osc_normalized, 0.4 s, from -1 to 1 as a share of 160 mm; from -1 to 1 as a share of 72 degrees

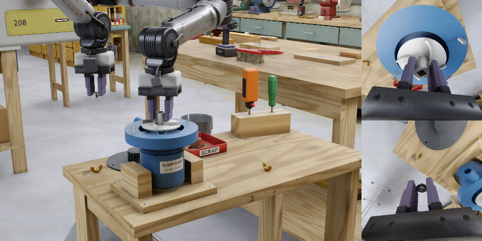R 310 62 232, 0 0 -100, 64 77 0, 19. L 529 136 203, 1 0 -100, -69 -72 -1, 27. Base. Camera 1582 -454 526, -82 50 -27, 53 85 -2

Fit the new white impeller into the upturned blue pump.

[0.000, 0.000, 0.000, 0.000, 0.000, 0.000, 1.00, -0.001, 0.001, -0.120, 0.000, 0.000, 0.000, 0.98, 0.000, 0.000, 0.000]
